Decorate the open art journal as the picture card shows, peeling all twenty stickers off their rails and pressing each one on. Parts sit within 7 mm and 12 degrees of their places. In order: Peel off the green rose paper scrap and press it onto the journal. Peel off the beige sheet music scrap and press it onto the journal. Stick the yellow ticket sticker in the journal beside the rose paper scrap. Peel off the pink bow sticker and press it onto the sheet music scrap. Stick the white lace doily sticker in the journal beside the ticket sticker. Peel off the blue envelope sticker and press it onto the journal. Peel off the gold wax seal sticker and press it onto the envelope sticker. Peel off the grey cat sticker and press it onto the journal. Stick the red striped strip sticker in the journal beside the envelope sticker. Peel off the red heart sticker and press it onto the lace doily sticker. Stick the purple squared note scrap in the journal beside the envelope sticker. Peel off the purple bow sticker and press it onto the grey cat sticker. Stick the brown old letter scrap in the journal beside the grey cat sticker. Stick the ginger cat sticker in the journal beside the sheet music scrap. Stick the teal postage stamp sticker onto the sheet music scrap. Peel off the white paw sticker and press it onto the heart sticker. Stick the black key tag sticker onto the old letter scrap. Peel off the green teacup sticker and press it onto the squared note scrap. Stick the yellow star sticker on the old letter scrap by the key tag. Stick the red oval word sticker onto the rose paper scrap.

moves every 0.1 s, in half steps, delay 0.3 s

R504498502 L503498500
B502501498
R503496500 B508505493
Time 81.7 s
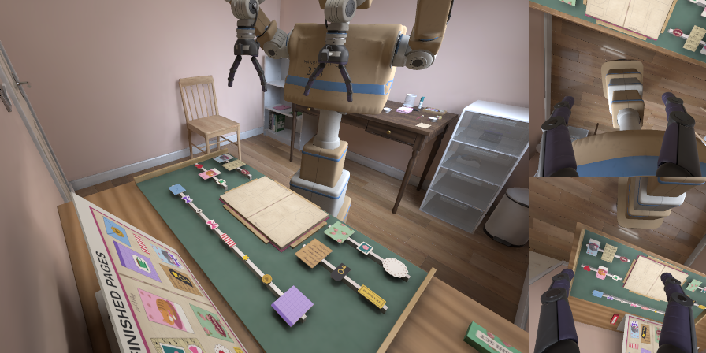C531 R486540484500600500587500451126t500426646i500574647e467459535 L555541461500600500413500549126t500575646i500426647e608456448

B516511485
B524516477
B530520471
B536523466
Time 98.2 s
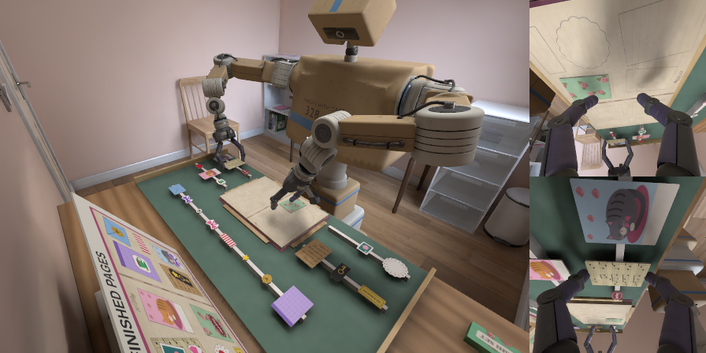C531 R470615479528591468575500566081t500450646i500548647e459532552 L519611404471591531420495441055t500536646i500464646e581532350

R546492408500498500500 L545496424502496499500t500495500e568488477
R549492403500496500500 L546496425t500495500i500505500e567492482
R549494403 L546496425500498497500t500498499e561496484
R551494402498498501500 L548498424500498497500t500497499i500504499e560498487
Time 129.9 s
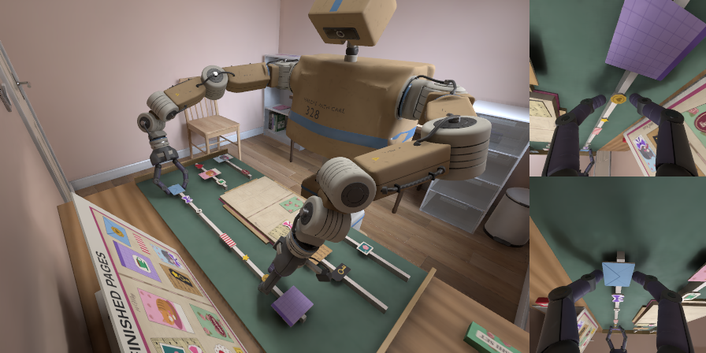C531 R425617432528591468575500566042t500470646i500529647e458537483 L506617341462591518458500409033t500525646i500475646e583536348

Ri500496499
Rt500502500
hold
hold
R505494504
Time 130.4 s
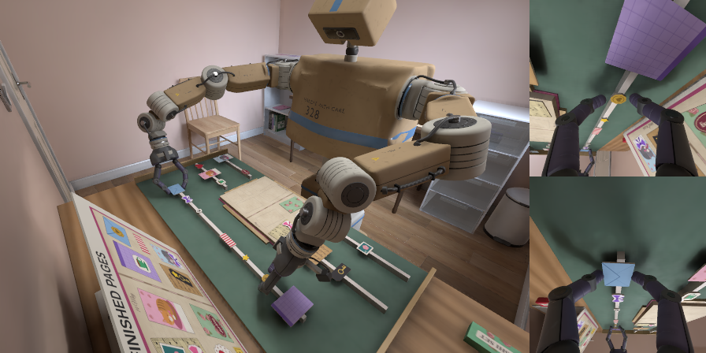C531 R425617432528591468575500566039t500472646i500527646e458537483 L506617341462591518458500409033t500525646i500475646e583536348

R505488504
R505478504
R510472503
R532476499500502500500
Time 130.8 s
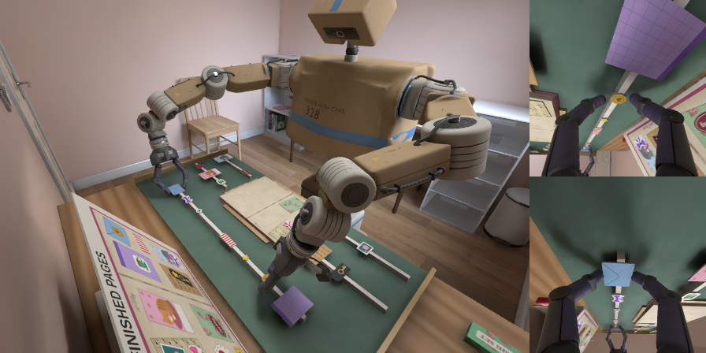C531 R425617432528591468575500566039t500472646i500527646e458537484 L506617341462591518458500409033t500525646i500475646e583536348

R560484493
R581490491500504500500
R593490487500506500500
R598490487500506500500
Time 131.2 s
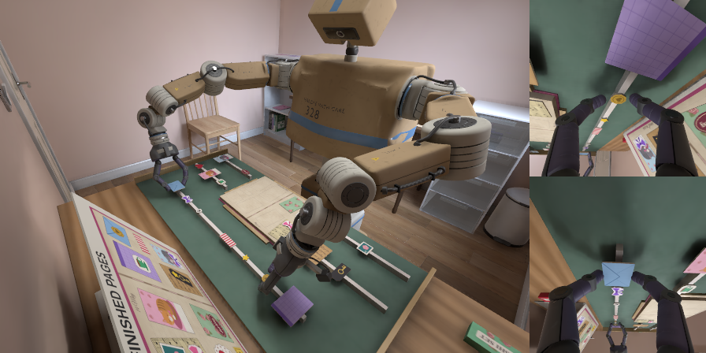C531 R427613431528591468576500565039t500472646i500527646e456533486 L506617341462591518458500409033t500525646i500475646e583536348

R598492484500506497500
R598494484500506497500
R598498484499506498500
R598500484500506500500
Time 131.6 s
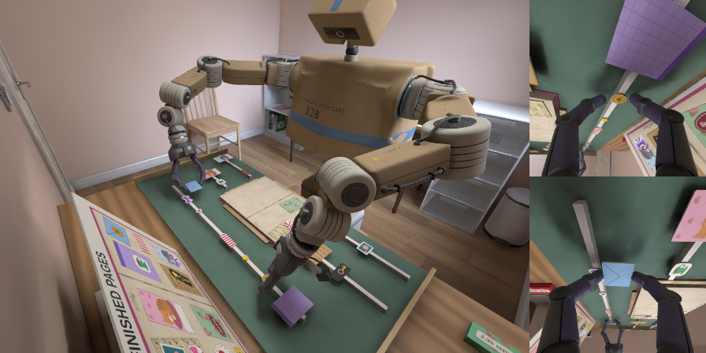C531 R444612429525591467578501562039t500472646i500527646e452530499 L506617341462591518458500409033t500525646i500475646e583536348

R598502484499506498500
R586502485500506497500
R572504489500504497500
R541512494500502500500
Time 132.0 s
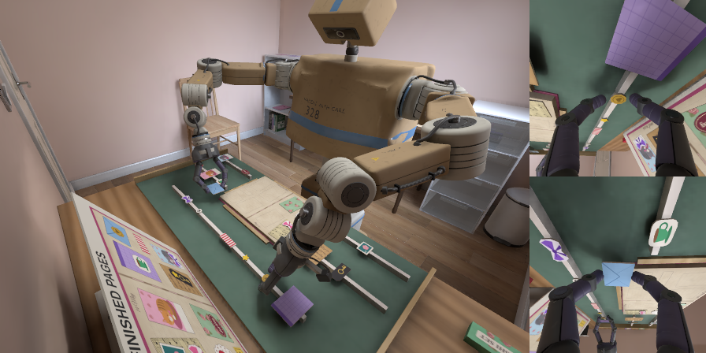C531 R463612425524591466581501558039t500472646i500527646e451532502 L506617341462591518458500409033t500525646i500475646e583536348

R517518500
R504514502
hold
hold
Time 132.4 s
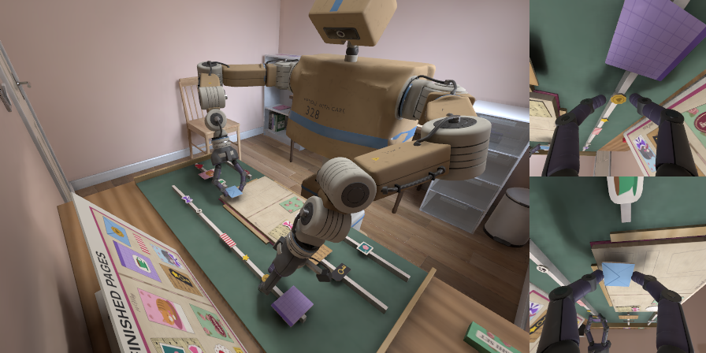C531 R477613423523591465583500556039t500472646i500527646e452535499 L506617341462591518458500409033t500525646i500475646e583536348

hold
hold
hold
R498498501
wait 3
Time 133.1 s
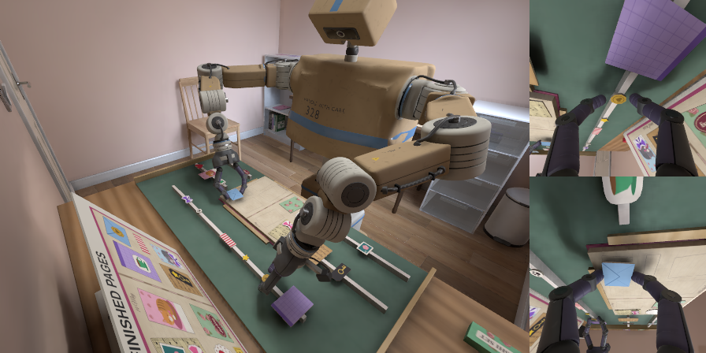C531 R478615423523591465583500556039t500472646i500527646e452536499 L506617341462591518458500409033t500525646i500475646e583536348

Rt500501500i500498500 Lt500495500i500504500
Rt500499500i500499500 L503496500
Rt500498500i500502500 Lt500495500
Rt500496500i500504500 Lt500496500i500504500
Li500504500
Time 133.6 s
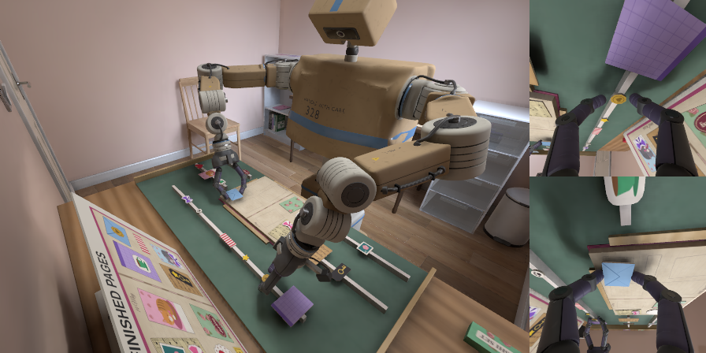C531 R477615423523591465583500556039t500471646i500527646e452536499 L506617341462591518458500409032t500524646i500475646e583536348

Ri500503500 Lt500499500i500501500
Ri500502500 Lt500498499i500502499
hold
R505494504 Lt500496499i500503499
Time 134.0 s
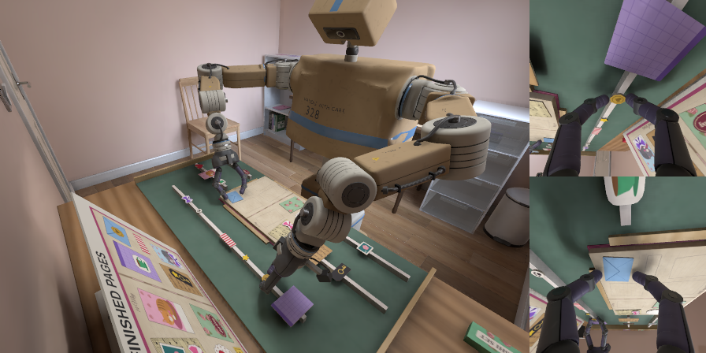C531 R477615423523591465583500556047t500468646i500531647e452536499 L506617341462591518458500409021t500519646i500481646e583536348

R512488509502500496500
R521484514504500495500
R529488518506500491500 Li500502500
R530494517506500491500
R522498513
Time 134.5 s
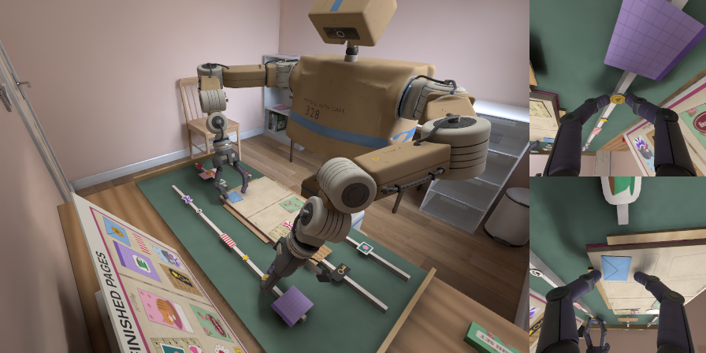C531 R478615423524591465583499556048t500467646i500532647e452536499 L506617341462591518458500409020t500518646i500481646e583536348

R514504509 Lt500498499i500503499
R506510505502500499500
R502510503 Li500504499
hold
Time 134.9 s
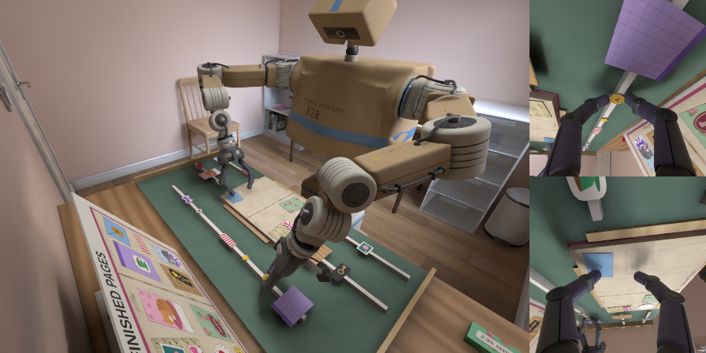C531 R483613427529590468583493555048t500467646i500532647e452536500 L506617341462591518458500409020t500517646i500481646e583536348

hold
R501486502t500486500i500512500 L502494503
R500472507t500475500i500519500 L502488503
R492472526500498500500t500479500e496478521 L502478503
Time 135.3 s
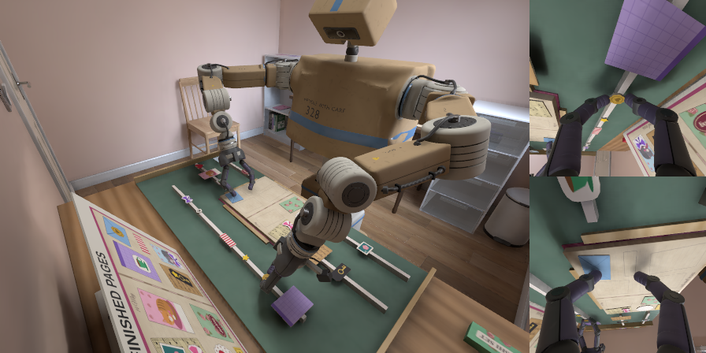C531 R484615427529590468583493555048t500468646i500532647e452536500 L506617341462591518458500409020t500518646i500481646e583536348

R483484550498496501500t500491500 L500470507
R474490572498496501500t500501500 L491474532
R471494584498496501500 L484486562500502500500
R469494588498494501500 L475492586500504500500
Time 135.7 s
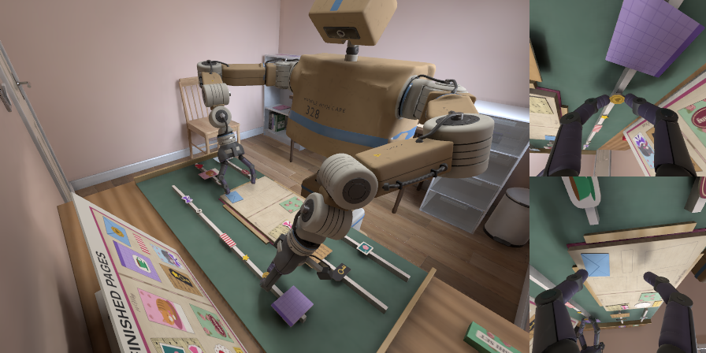C531 R482611430529591469583493556086t500446646i500549647e451534502 L506614341461591518458500409020t500518646i500481646e583535348

R467496590498494501500 L471492602500506500500
R467496590500494503500 L468492607500506500500
R467496590500494503500 L467492610500506500500
R469498588500494503500 L469494606500506500500
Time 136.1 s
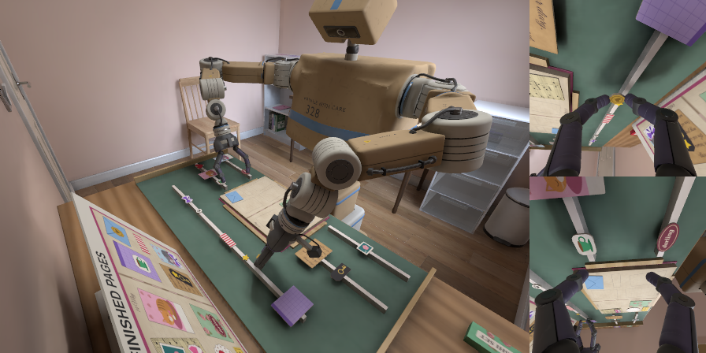C531 R476610447529590468581495559086t500448646i500551647e450533519 L502612354462591518457500410020t500518646i500481646e582533349

R471500587498496501500 L469494606501506502500e449500536
R469500586498496501500e529500571 L469496606501506502500e448498541
R471500587500494503500 L471498604
R469500586500494503500 L469496606501504502500
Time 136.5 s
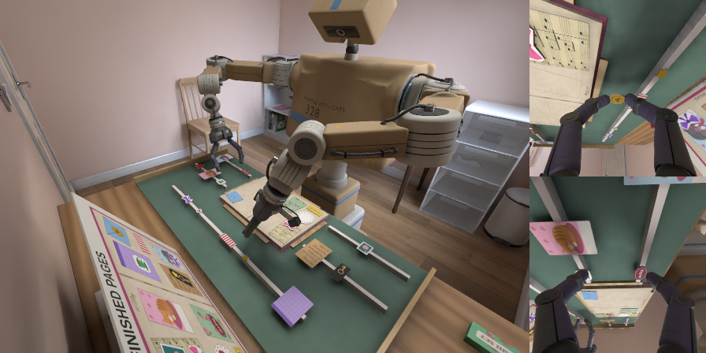C531 R468610467528590468578498562086t500448646i500551647e454533543 L493611379463591520452500412020t500518646i500481646e571534356

R471504587500494503500 L469500606500506500500
R473504578 L469500606500506500500
R479504561501496502500 L470500603500506500500
R489516536 L474500592501504502500
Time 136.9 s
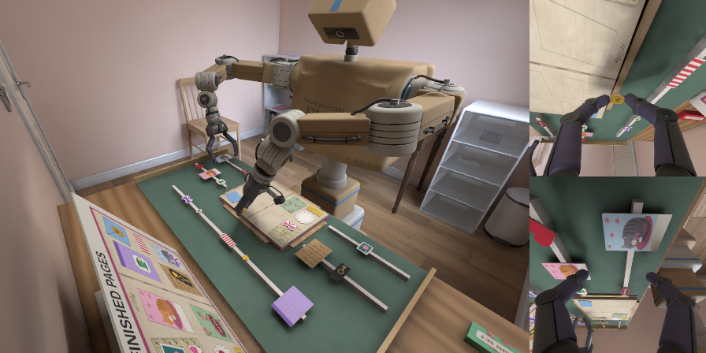C531 R461611483528590468576499565086t500448646i500551647e460534554 L487611398463591521450500413020t500518646i500481646e564534363

R498526514 L479504576501504502500
R503526500 L488510544
R503520498 L498516517
L503512500
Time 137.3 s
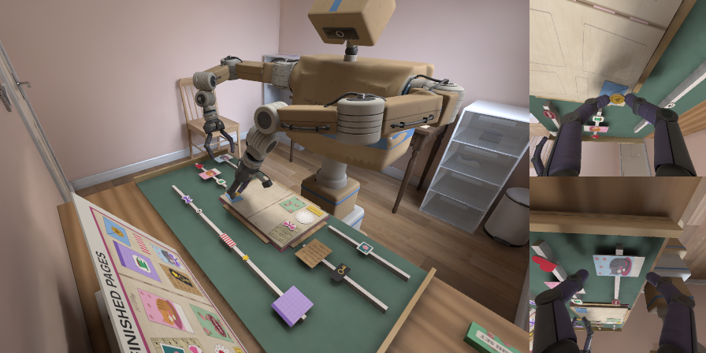C531 R457614494529590468575500566086t500448646i500551647e464535561 L480612418464591523447500415020t500518646i500481646e553535377

hold
hold
hold
R503498500 L503498500
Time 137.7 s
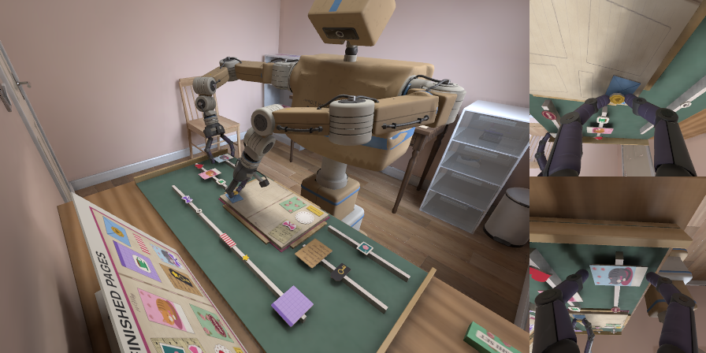C531 R457617494528591469575500567086t500448646i500551647e464536560 L478615422464591523446500416020t500518646i500481646e551537382

hold
Rt500506500i500495500 Lt500499500i500502500
R502496499 Lt500499500i500501500
Ri500495500 Lt500502500i500498500
Ri500496500 Lt500504500i500496500
hold
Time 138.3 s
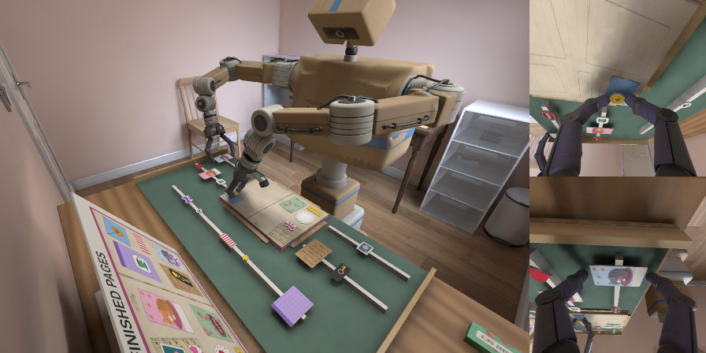C531 R457618494528591469575500566085t500449646i500550647e464536560 L478615422464591523446500416020t500518646i500481646e551537382

Rt500497500i500499500 Lt500504500i500498500
Rt500499500i500496500 Li500499500
hold
Rt500502500i500495500 Lt500501500i500499500
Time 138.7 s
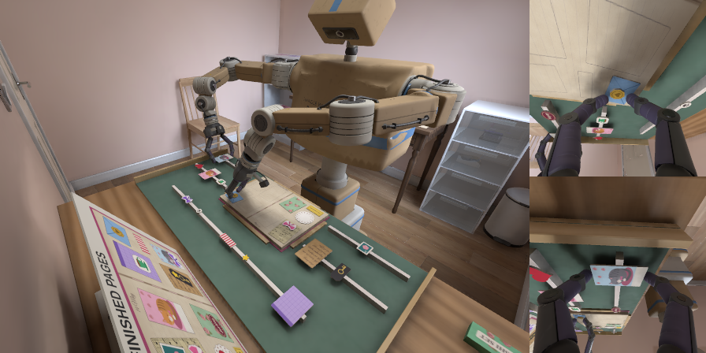C531 R457617494528591469575500566076t500454646i500546647e464536560 L478615422464591523446500416026t500521646i500478646e551537382

Ri500495500
Ri500495500
Ri500495500
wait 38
L507492502502500499500
L510486510505500496500
L515484516508500494500
L518490524513500490500
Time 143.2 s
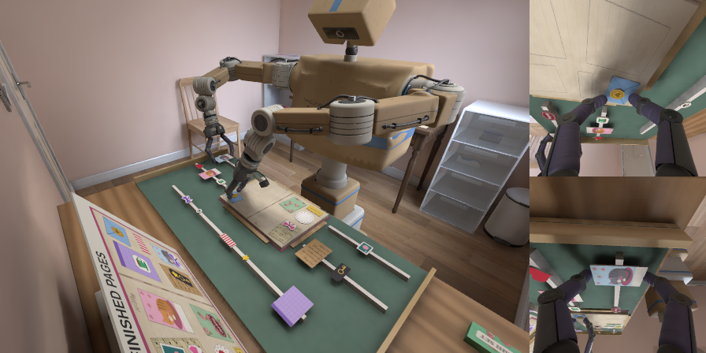C531 R457617494528591469575500566075t500454646i500545647e464536560 L478615422464591523446500416030t500524646i500477647e551537382

L516498521512500493500
L511506512508500497500
L507508502
hold
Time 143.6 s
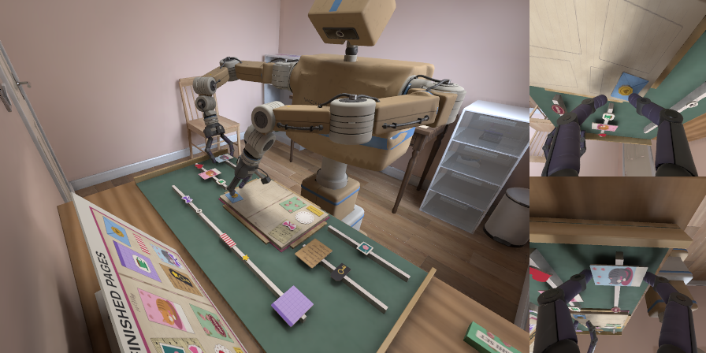C531 R457617494528591469575500566075t500454646i500545647e464536560 L481613425468591528446507416031t500524646i500477647e551537382

hold
Rt500503500i500496500
hold
hold
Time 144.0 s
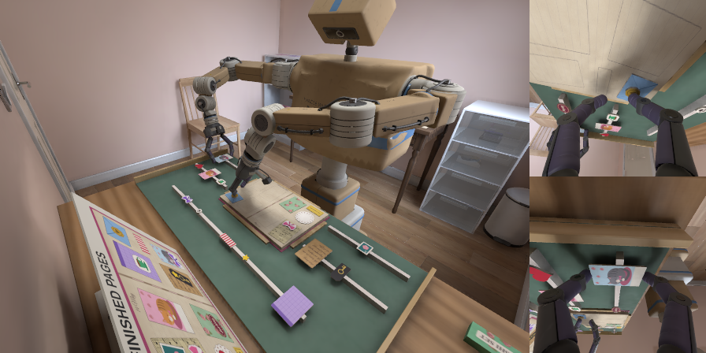C531 R457617494528591468575500566074t500453646i500543647e464536560 L481614427469590531447510416030t500523646i500477647e551538381

R504496499 Lt500501501
hold
R504496499
Lt500502501
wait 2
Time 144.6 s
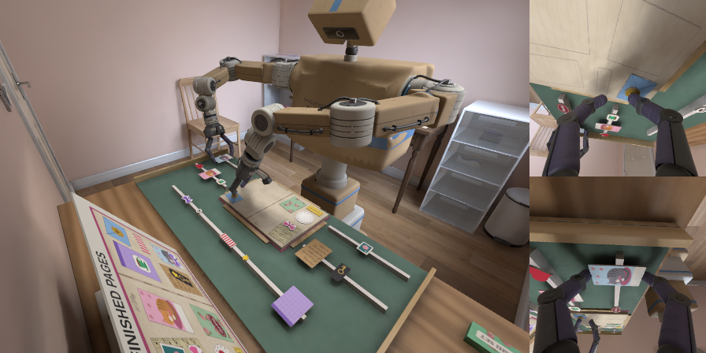C531 R457617494528591469575500566073t500454646i500543647e464536560 L481614427469590531447510416030t500523646i500477647e551538381

R503494500 L503490500t500498499i500503499
R503488500 L503478498t500497499i500504499
R504478499 L503476478500504500500
R506472495 L502484453498506501500
R520476477500498500500 L498490431497510502500t500501501i500499501
R538484457500496500500 L498492421497512502500i500498501
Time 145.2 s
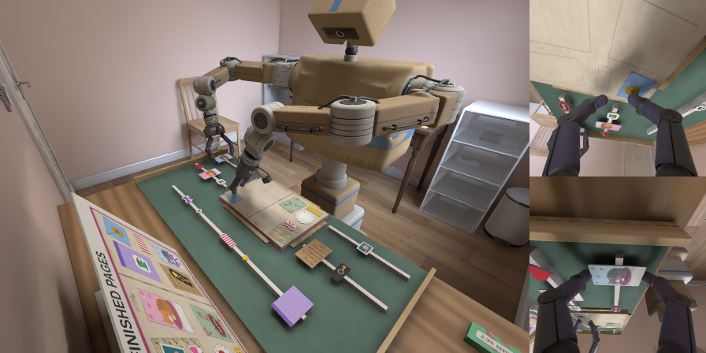C531 R457616494528591468575500566073t500454646i500543647e464536560 L481611426469590531446510416026t500522645i500479646e551536380

R556490438500496500500 L499494416497512502500
R562490426500496500500 L499494416497512502500
R567490422500494500500e464492439 L498496414495512504500
R567492422499494498500e465490431 L497498417495512504500
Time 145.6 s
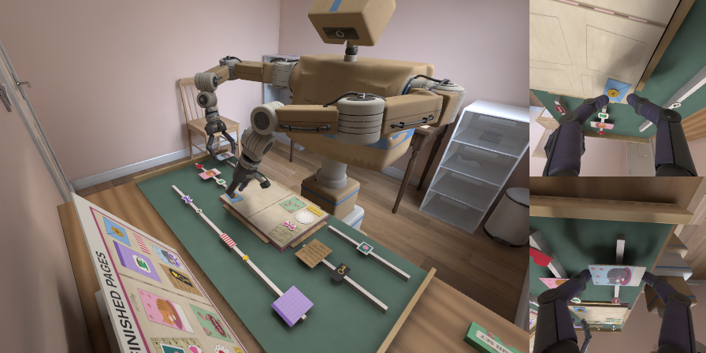C531 R461613490528591469574500567073t500454646i500543647e463535559 L481610414470590531441508420026t500522646i500479646e553535377

R565494423497494500500e467494427 L497500417495512504500
R567496422e467496417 L499500418497512502500
R568498421500496500500 L500502417497510502500
R567498422500494500500 L500502420496510505500e483518528
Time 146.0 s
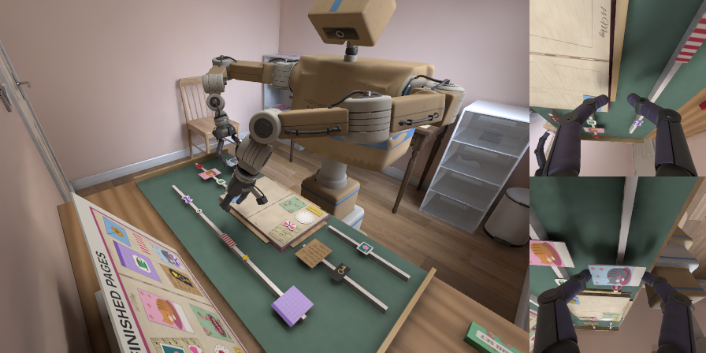C531 R474611474529591470571500570073t500454646i500543647e456534547 L480610397471590531434505425027t500522646i500478647e555533374

R565500423500494500500 L500506427496510505500e486532528
R563500425497494500500 L500504440495508504500e489536526
R559500433497496500500 L502512466e492536519
R549502446 L506526491498502501500e499532506
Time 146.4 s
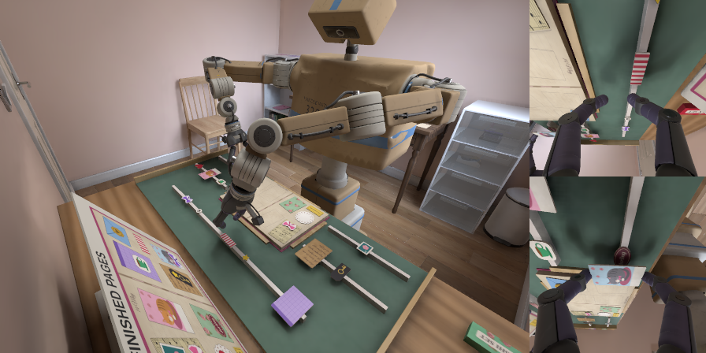C531 R487612458531591472569500573073t500454646i500543647e450533528 L479611379472590532428502430027t500522646i500478647e553534378

R529510468500498500500 L506528501e502524499
R512518489 L505520504e505516496
R503514500 L505510504e503510498
Le502506499
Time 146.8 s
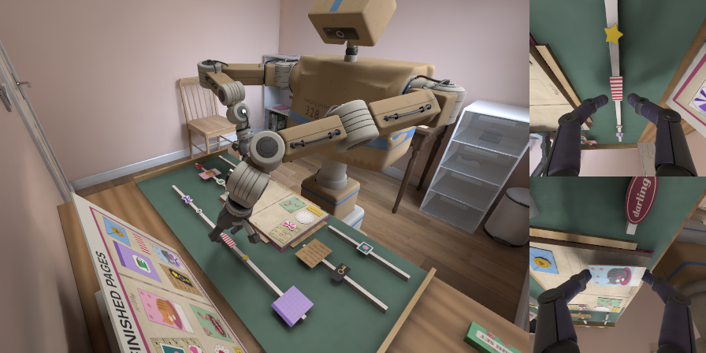C531 R500613443532591472567500575073t500454646i500543647e450535506 L479615371472591532425500434027t500522646i500478647e551541381

R503498500498500501500
hold
hold
hold
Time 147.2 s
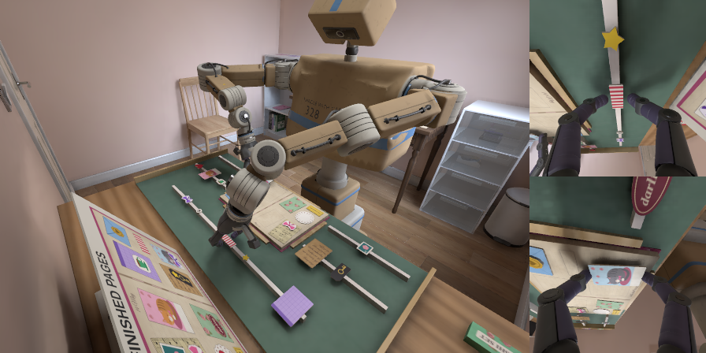C531 R500615443532591472566500575073t500454646i500543647e450536506 L479617371472591532425500434027t500522646i500478647e552542380

hold
L508496501
L511496502
R503496500
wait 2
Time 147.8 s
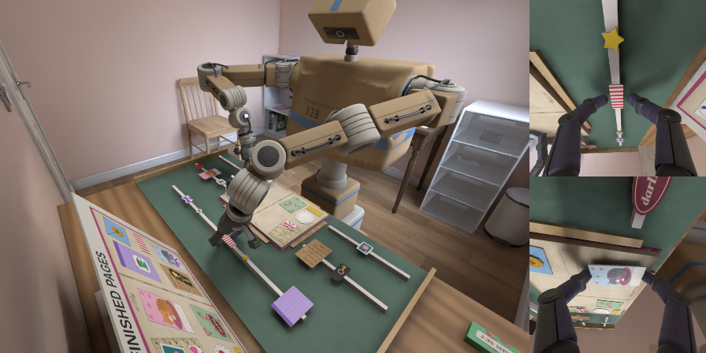C531 R500615443532591472566500575073t500454646i500543647e450536506 L479617371472591531425500434027t500522646i500478647e552542380

hold
Rt500501500i500498500 Lt500495500i500505500
R503498500t500501500i500500501 L507496500
Rt500498500i500502500 Lt500494500i500505500
Rt500495500i500504500 Lt500499500i500501500
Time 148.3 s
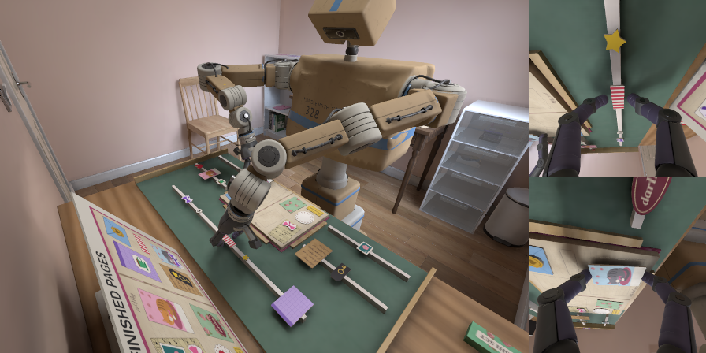C531 R500615443532591472566500575073t500454646i500543647e450536506 L479617371472591531425500434027t500522646i500478647e552541379

Lt500497499i500504499
Rt500498500i500504500 Lt500497499i500504499
hold
hold
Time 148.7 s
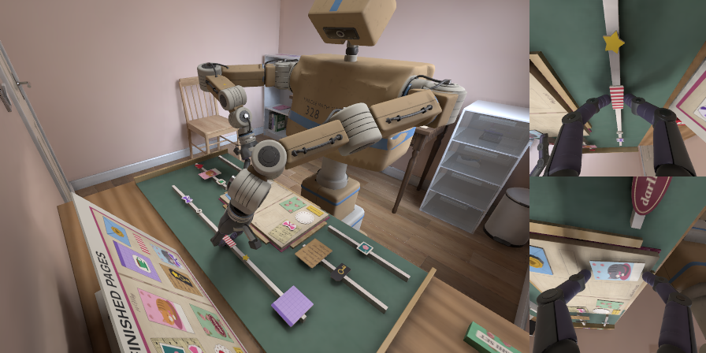C531 R500615443532591472566500575080t500450646i500546647e450536506 L479617371472591531425500434017t500517646i500483647e552541379

R500494497
R494488489
R481484474497500502500
R463488458494500505500
R461494454495500506500
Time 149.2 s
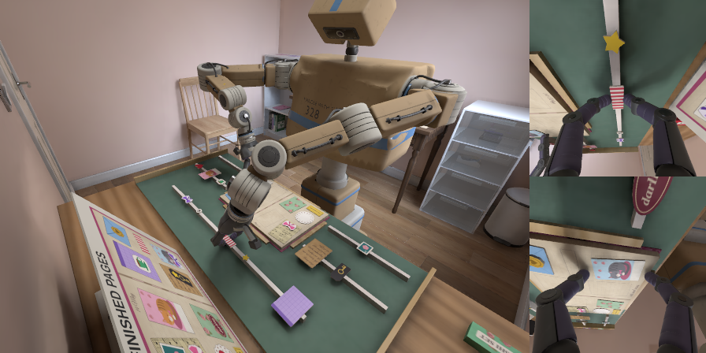C531 R500615443532591472566500575083t500449646i500549647e450536506 L479617371472591531425500434015t500516646i500484646e552541379

R474498469 L507496502
R489502486
R499508496498502501500
R502510499
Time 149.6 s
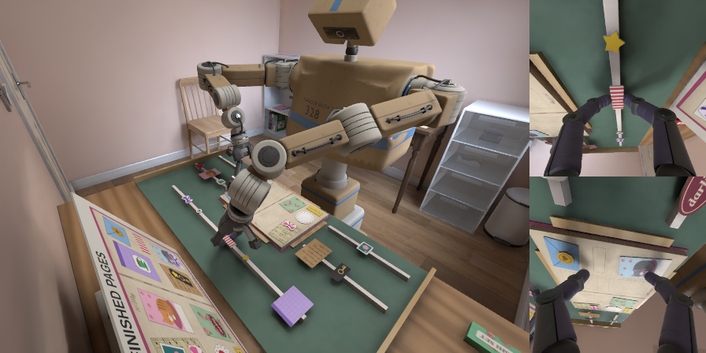C531 R493613435529591469566504575083t500449646i500549647e451535504 L479617371472591531425500434015t500516646i500484646e552541380

R503504500498500501500
hold
hold
R501486502t500508500i500494500e500486500 L507492502
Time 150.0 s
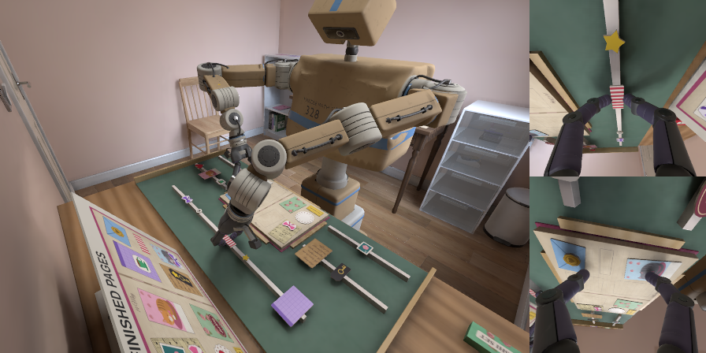C531 R492615433529590469566504575084t500449646i500550646e451536503 L479617371472591531425500434015t500516646i500484646e552541379

R498472504498502501500t500514500i500488500 L507488502
R479470518497510500500t500512500i500488500 L507476502
R458482537497520500500i500488500 L508470507
R437490555498530497500i500497500 L510476527
R425494564496536495500t500503500i500496500 L516486551
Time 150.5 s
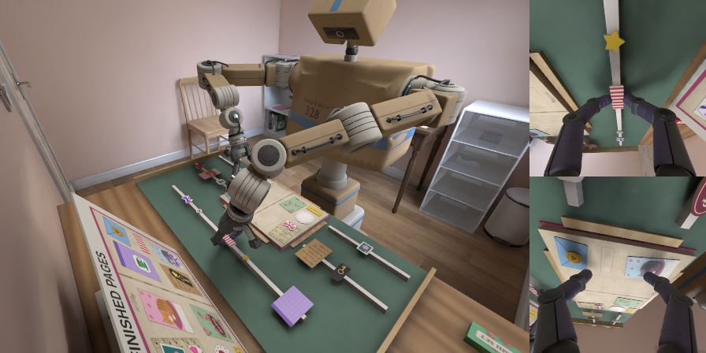C531 R491612433529590468566505575072t500456646i500545647e451533503 L479617371472591532425500434015t500516646i500484646e552540379

R422496566496536495500t500504500i500495500 L520490573
R419496566498536497500t500505500 L523490583
R419496566498536497500t500505500i500495500 L522490589
R417496565496538498500t500503499i500496499 L521492592
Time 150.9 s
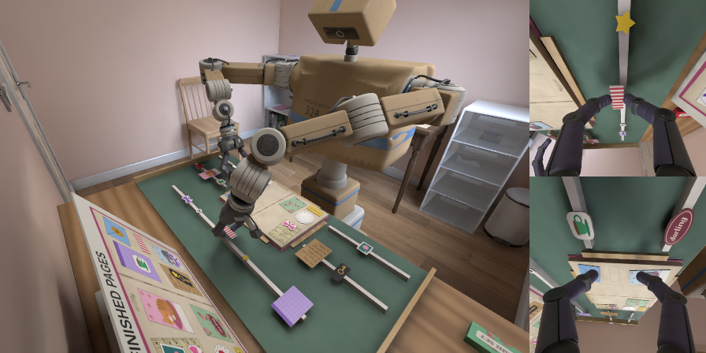C531 R479610443524589461580505560056t500463646i500536647e450534521 L480613376471591531425499434015t500516646i500484646e554534376

R419498566495538496500t500503499i500496499 L520494590
R421500565496538495500 L519496591
R421502565498536497500t500502500i500497500 L517498590
R421504562498536497500t500500501i500501501 L519500588
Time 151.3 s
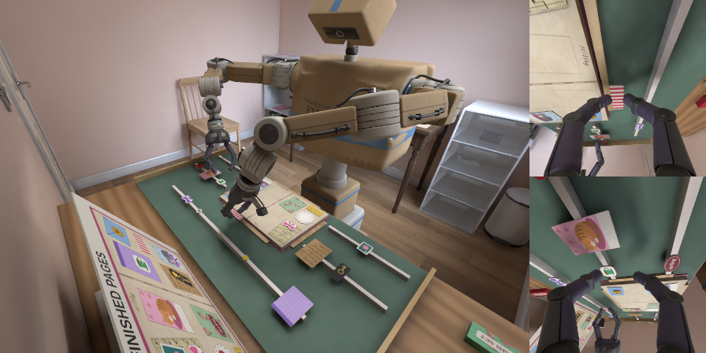C531 R461610456515587454593504538045t500469646i500530647e454535542 L483611393471591531425499433015t500516646i500484646e557531371

R429504556496532498500 L518502587
R442506546497528500500 L518502587
R467516530 L516502578
R490526510500506500500 L514504565
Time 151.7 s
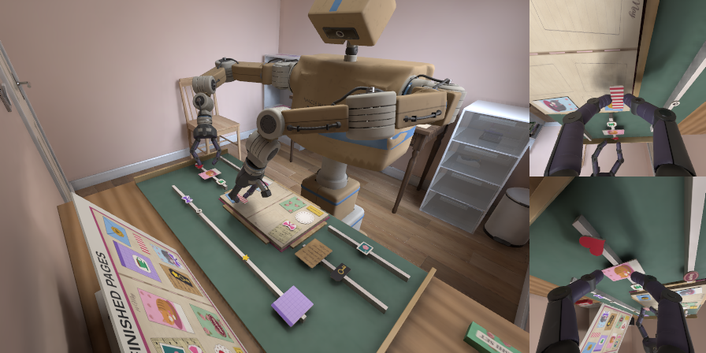C531 R444611469506585448599501512040t500471646i500527646e460536555 L486611412472591531425499433015t500516646i500484646e556531373

R502526499 L509512536
R504520499 L505518514
L503512500
R503500500
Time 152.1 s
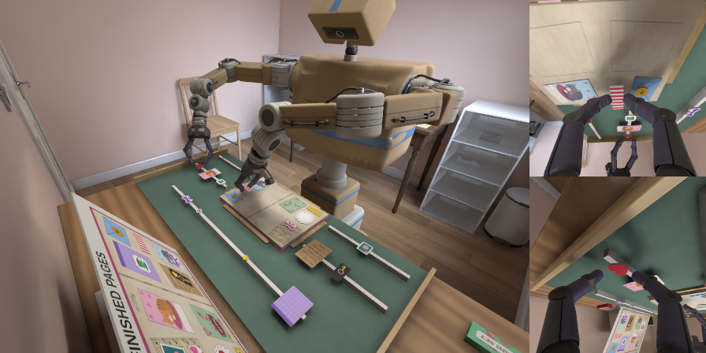C531 R435614476500585447600500500042t500470646i500529647e462537558 L488612428472591531425500433015t500516646i500484646e552533378

hold
hold
hold
hold
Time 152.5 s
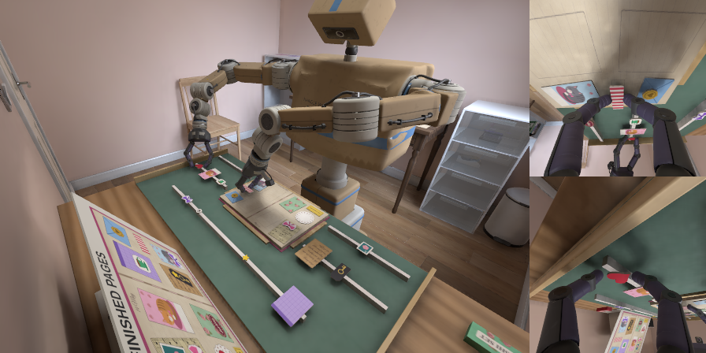C531 R435617476500585447600500500042t500470646i500529647e462538558 L488615430472591532425500434015t500516646i500484646e552535379

L502498499
R503496498 L500498497
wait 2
L503496500
hold
R503496500t500506500i500495500 Li500502499
